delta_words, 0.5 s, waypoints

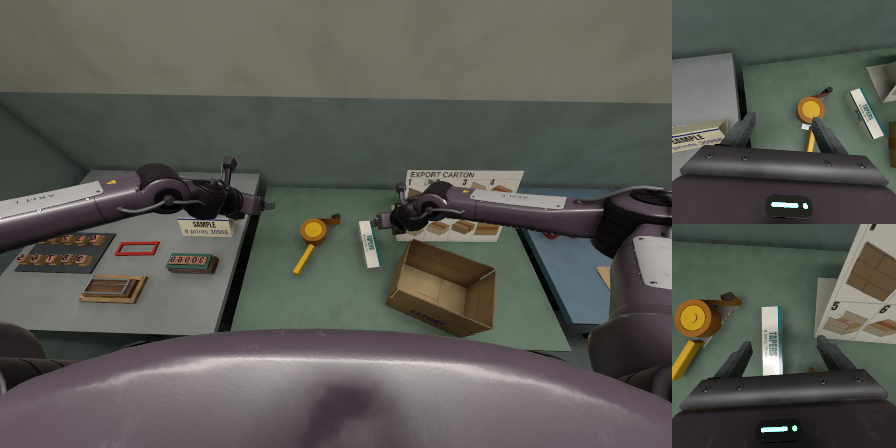R 176 647 417, -8 88 46, 99 1 15, 93. L -231 526 410, 17 79 59, 96 0 -28, 81. Base. Camera 846, 0 84 54, 100 0 0

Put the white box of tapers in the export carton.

R left 41 down 104 near 2 tipnear 6 cw 3 tipright 1 L left 1 B500500500
